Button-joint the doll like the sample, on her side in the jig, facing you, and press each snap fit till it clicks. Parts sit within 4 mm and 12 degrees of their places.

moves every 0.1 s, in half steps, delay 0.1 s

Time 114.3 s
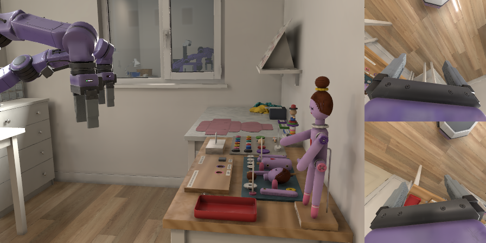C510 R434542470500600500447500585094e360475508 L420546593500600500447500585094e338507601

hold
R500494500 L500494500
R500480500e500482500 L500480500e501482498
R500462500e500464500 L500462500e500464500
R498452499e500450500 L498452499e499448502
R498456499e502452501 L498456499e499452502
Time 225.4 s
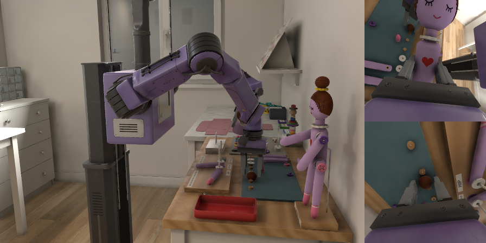C510 R558603532500600500407500536044e514498480 L556570581463564433408464516051e525498674

hold
hold
hold
R500500500500500500460
R500498500500500500460
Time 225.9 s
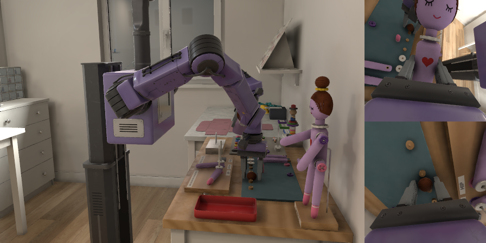C510 R558605532500600500407500536044e515498481 L556570581463564433408464516051e525498674

R498498499500500500461
hold
R500494500
R499486502
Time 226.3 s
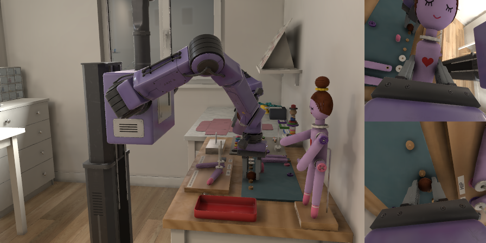C510 R558605532500600500407500536033e515498481 L556570581463564433408464516051e525498674

R500462504509506500500e485492476
R502432510523514503500e468490449
R505398513541524507500e452494422
R509374519556534512500e440502408
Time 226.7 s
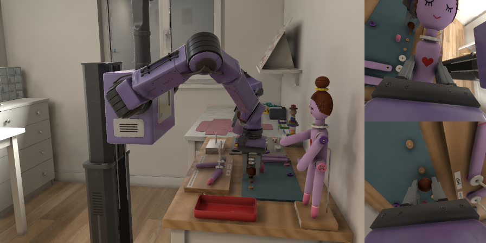C510 R558599533500600505408498539033e512497477 L556570581463564433408464516051e525498674

R509358524567542517500e436516403
R512350527573544522500e441528412
R512348527575542529500e448534424
R513346525575538533500e459536440
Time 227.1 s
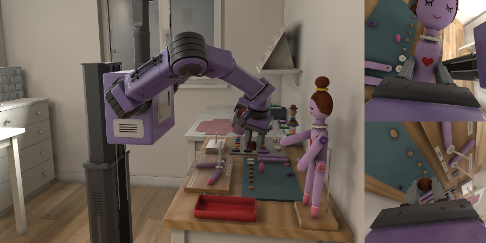C510 R559575536497591542421472554033e501498461 L556570581463564433408464516051e525498674

R511356525570532534500
R509374524562528532500
R507408523548520526500
R504448521529512518500
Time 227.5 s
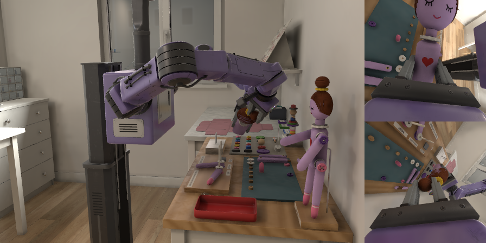C510 R561549541495564576442436550033e495503452 L556570581463564433408464516051e525498674

R503480517
R502496510505502502500
R500500504
hold
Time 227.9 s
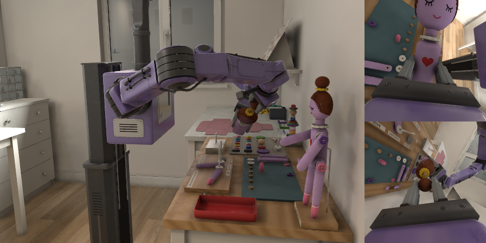C510 R562543544494553584449426544033e495505451 L556570581463564433408464516051e525498674

hold
R494506504
R488512508500498500500
R484516511
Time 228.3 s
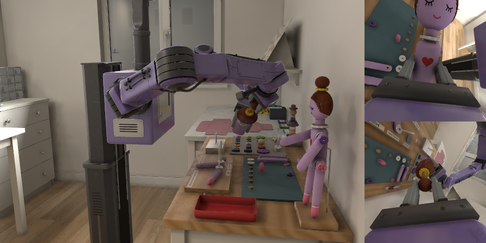C510 R562543544495553585449425543033e495505451 L556570581463564433408464516051e525498674

R484516511499498502500
R490514509
R495510511
R498508510
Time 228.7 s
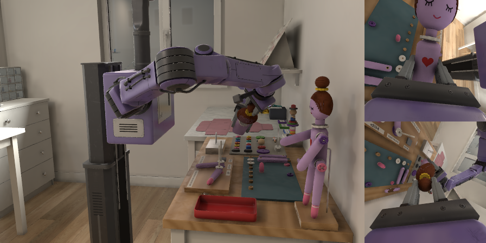C510 R559546546494553585450425543033e495506451 L556570581463564433408464516051e525498674

R500506511
hold
hold
hold
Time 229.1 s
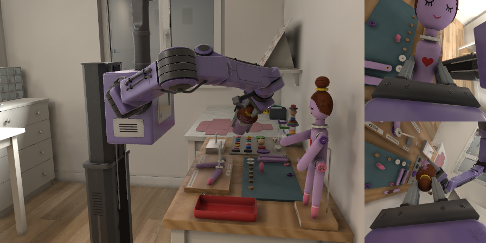C510 R559547548493553584449425543033e496506452 L556570581463564433408464516051e525498674

R499504508
R498508514
R497512521
R498514523
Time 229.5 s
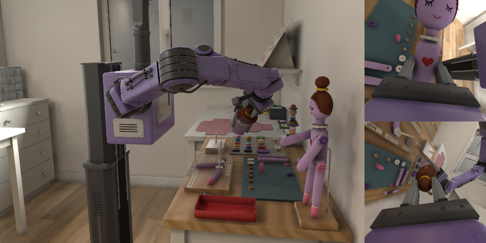C510 R559548549493553584449425543033e497506452 L556571581463565433408464516051e525498674

R498516525 L501496498498500499500
R496516524 L501494494
hold
hold
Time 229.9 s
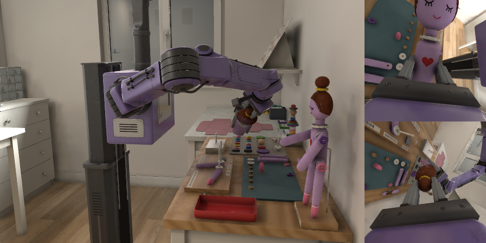C510 R559549551494553585449425543033e498506453 L556571583463565434408464516051e525498674

R496506509
R497502501
R497498497
R497496492
R498498495
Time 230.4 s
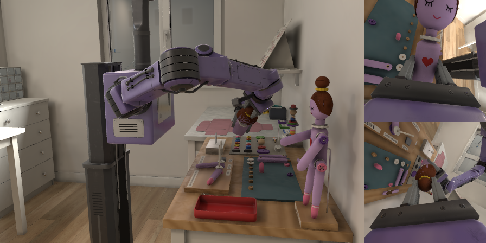C510 R559548550494553585449425543033e497506452 L556571582463565434408464516051e525498674

hold
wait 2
R498500499
R499498497
hold
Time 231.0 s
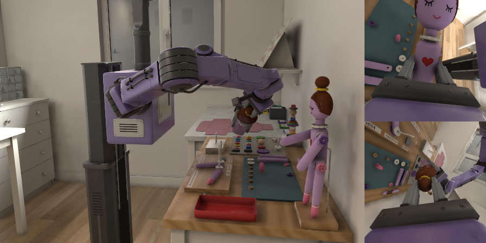C510 R559548549494553585450425543033e497506452 L556570581463565433408464516051e525498673

hold
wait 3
R499500497500500500521
hold
hold
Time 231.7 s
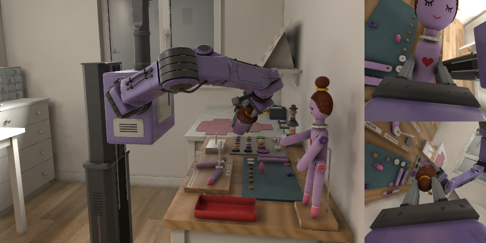C510 R559548549493553585449425543041e497506452 L556570581463564433408464516051e525498674

hold
R501496498
R500492491
R498482479496496505500 L498494499
R494468464490492513500 L498486499
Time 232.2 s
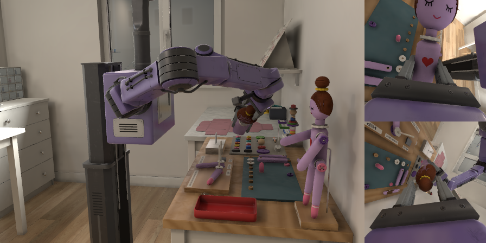C510 R559547549493553585450425543054e496506452 L556570581463564433408464516051e525498674

R489448456479484523500 L498468499e490498507
R481432450467478535500 L500450500
R475420447455472546500 L500444500
R472414446449468551500 L499452502
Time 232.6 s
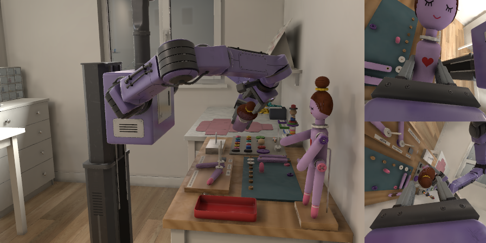C510 R557539541480560577455424547054e497500455 L556566581463564433408464516051e524497675

R473418448448470547500 L499470502
R476432456454474539500
R481456470466480527500
R483480484480488515500
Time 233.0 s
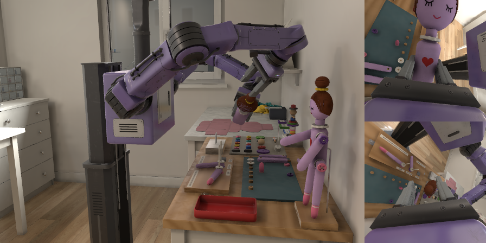C510 R553525532450569551467430563054e503490470 L556559581463564433408464516051e522495675

R489496495490494507500
R494500499
hold
hold
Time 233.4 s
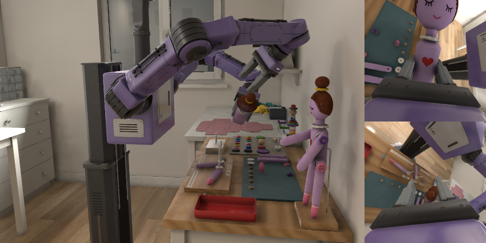C510 R551522530443570542468434568054e505488474 L556559581463564433408464516051e522495675

hold
L499490497499502497500
L499482493495506491500
L496474485491516476500
L493474477486526459500
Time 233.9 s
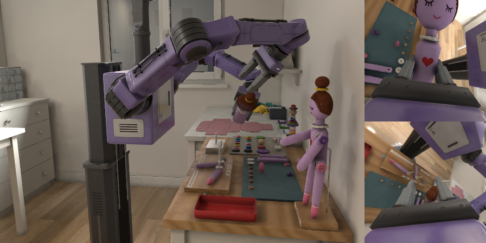C510 R551522530442570542468434568054e505488474 L556558581463565433408466518051e521495675

L490476469480534443500
L490482463476542432500e493514515
L489484460475546428500e499516513
L490486458479548425500e501512507
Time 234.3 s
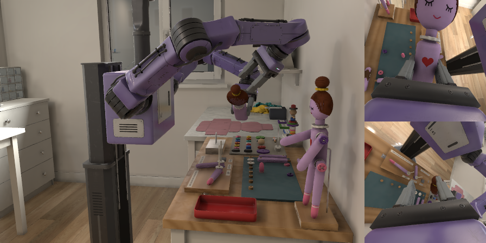C510 R551522530442570542468433568054e505488474 L554554576471567432408499538051e520495677

L487486459482548426500e501506503
L487486459485548425500e503502499
L487484459487548426500e504498495
L489484460490548425500e505496494
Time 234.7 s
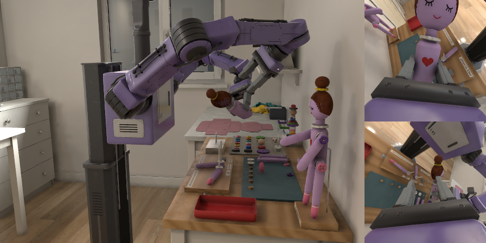C510 R551522530442570542468433568054e505488474 L552552568482570431433543561051e520497677

L489484460492550424500
L489482460496550426500
L487478459498550427500
L487478459500550426500
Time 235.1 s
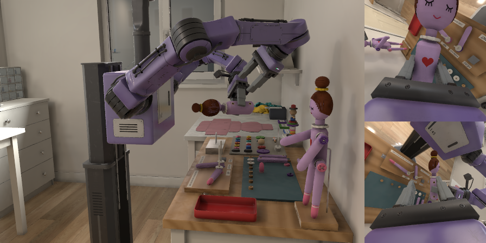C510 R551522530442570542468434568054e505488474 L551549561495572431482567572051e521495675

L487476459503552425500
L488476462507552426500e506476472
L488476462508552427500e505474469
L488476462510550428500e504472467
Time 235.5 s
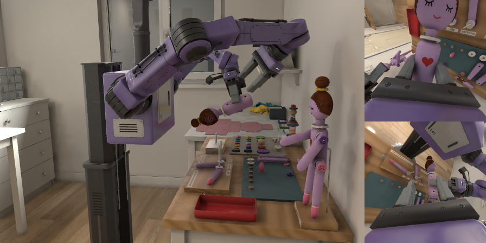C510 R551522530442570542468434568054e505488474 L548544554507573432537561570051e522490671

L487476459515550428500e501466463
L487476459517550427500e499464458
R498500499 L489478460519550428500
L488476462521552428500
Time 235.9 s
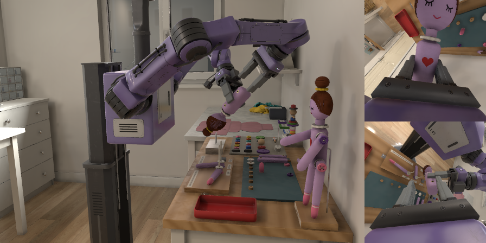C510 R551522530442570542468434568054e505488474 L546540547519573434578529555051e522484664

L488476462525550430500
L488476462528550432500
L488476462530548432500
L487476461533550431500e494472449
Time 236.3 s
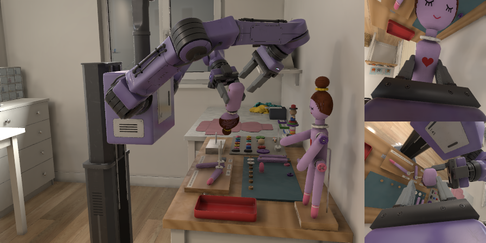C510 R550522530442570542468434568054e505488474 L544536540531571437595483527051e521477656

L487476461535548432500e494474449
L488476462536548433500
L489476465537544438500
L491478467533540445500
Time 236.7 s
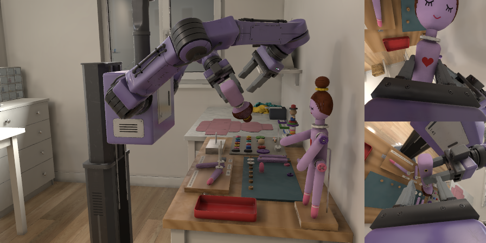C510 R550522530442570542468434568054e505488474 L542532533542569441581442491051e520472646

L492484474527530459500
L494490484518520475500
L498494495508508486500
hold
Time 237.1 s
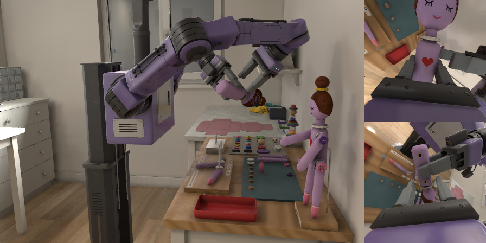C510 R550522530442570542468433568054e505488474 L541529528549566444558427464051e518469639

L500498500
L500500500500500500500
hold
L500500500
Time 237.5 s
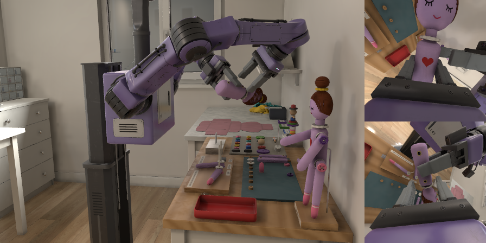C510 R550522530442570542468434568054e505488474 L541529527550566444555426463051e517469639

hold
R495504502
R489510506498500499500
R479522513e492506483
R472532518
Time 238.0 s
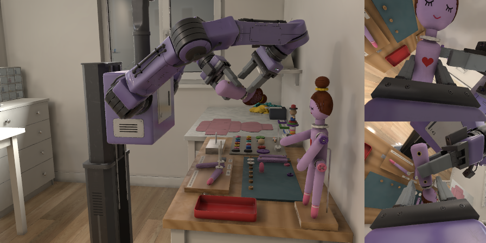C510 R550523530442570542468434568054e504488473 L541529527550566444556426463051e517469639

R469536521
R471534520
R480524515
R487516510
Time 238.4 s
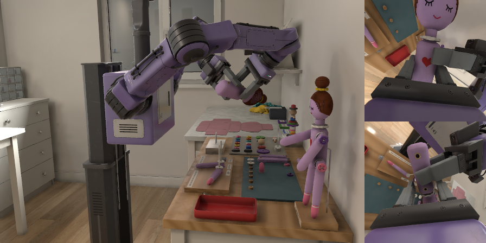C510 R545529534443571541468434568054e503489470 L541529527550566444556426463051e517469639

hold
hold
hold
R500500500500500500460
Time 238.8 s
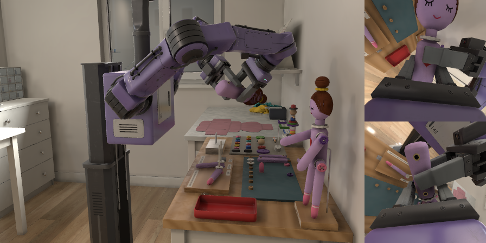C510 R543531535443571541468434568054e502490469 L541529527550566444556426463051e517469639

R500500500500500500460
R500500500500500500460
hold
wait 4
L500500500500500500511
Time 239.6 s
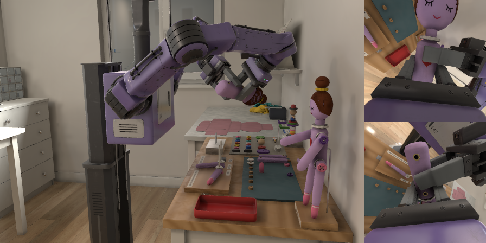C510 R543531535443571542468434568039e502490469 L541529527550566444556426463051e517469639

hold
hold
hold
L496496505
L491490509
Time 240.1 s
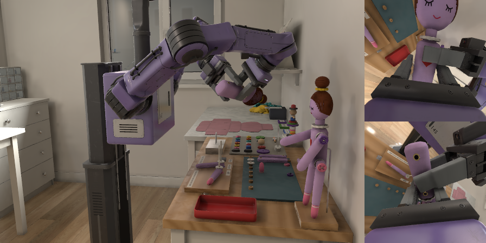C510 R543531535443571541468434568039e502490469 L541529527550566444556426463062e517469639

L483478519
L474464530e493502536
L470460542502500501500e506516551
L476464553503500503500e509524559
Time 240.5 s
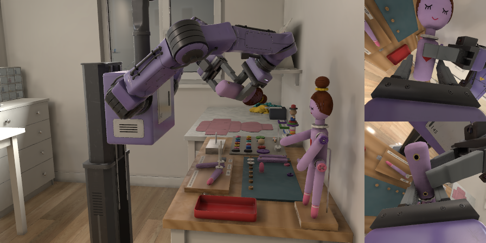C510 R543531535443571542468434568039e502490469 L537524531550566444555426463062e516469642

R500506504500498496500 L495482570508500508500e510534570
R501516513499492488500 L520504592514500513500e510546586
R498538530498482475500 L541524615519500517500e514562596
R496566553497470457500 L557538628524500520500e511574599
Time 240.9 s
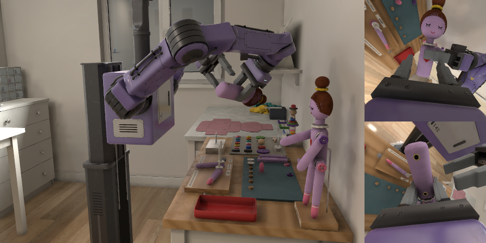C510 R543533536445573540464436567039e502489469 L537522544547571447559430459062e517474655

R497592571495458443500 L566548632529500524500e509576587
R497606580490450434500 L570556628533500530500e507570567
R498608582486442433500 L576566619537500534500e513554541
R497604584484438434500e533498559 L582574611544500539500e517530512
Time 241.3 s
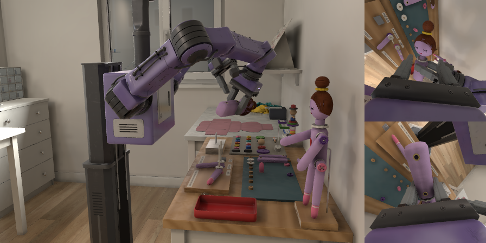C510 R542549548464590524429457555039e505490473 L549530567535585460568448448062e519488671

R497596580480440441500e534498570 L586580597549500542500
R499586572479446449500e532498576 L586582578551500543500
R501570553484460462500 L573572552546500538500
R499554532491474476500 L552556530535498529500
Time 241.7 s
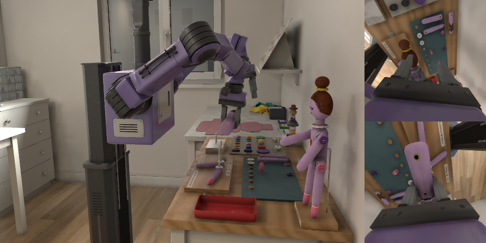C510 R542566562493600504404492527039e511489485 L564544584511599487577483438062e524491670

R499534513496488489500 L531534514523498517500
R498516504
L504504502504500502500
hold
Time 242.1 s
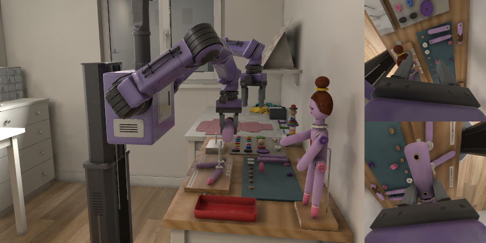C510 R542572565500600500402499519039e513490491 L569549586500600500578500437062e530490661

hold
hold
R493500497500502500500
R483502494
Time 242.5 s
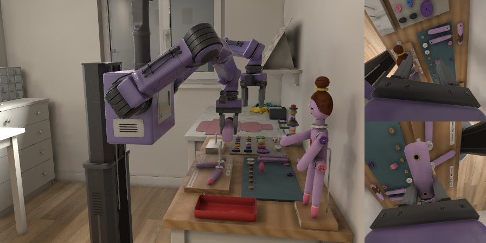C510 R542572565500600500402499519039e513490491 L569550587500600500578500437062e530490661

R470504493500504500500
R464504493500504500500
R466506493500504500500
R476506496
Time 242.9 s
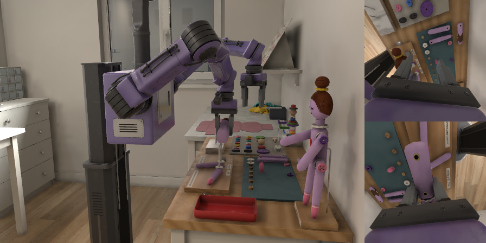C510 R537573564500600500402500522039e512488489 L569550587500600500578500437062e530490661

R486508498500502500500
R494510499
R498516499500500500500
R500520500500496500500
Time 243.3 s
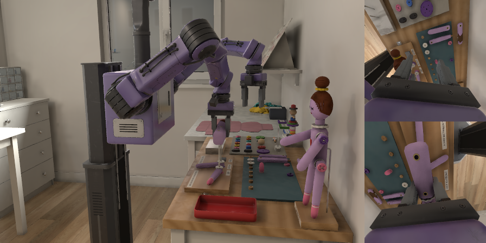C510 R534575564500600500403500523039e511487489 L569550587500600500578500437062e530490661

R500532500500494500500e515520500
R498544499500494500500e519526502
R498556499
R500564500
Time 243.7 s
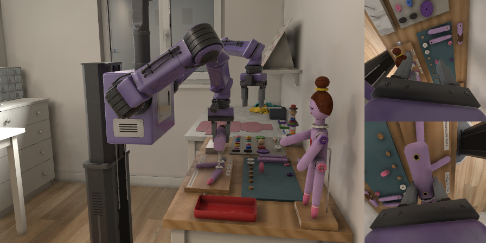C510 R534581564500600500402500520039e513490490 L569549587500600500578500437062e530490661

R500566500
R500562500
R500546500e515524507
R500528500
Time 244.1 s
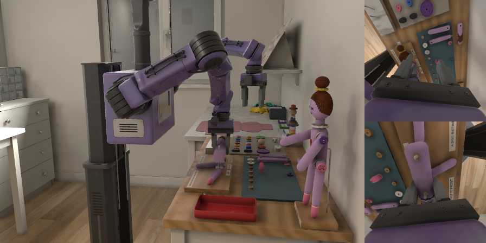C510 R534593564500600500402500519039e517495492 L569550587500600500578500437062e530490661

R500512500
hold
hold
hold
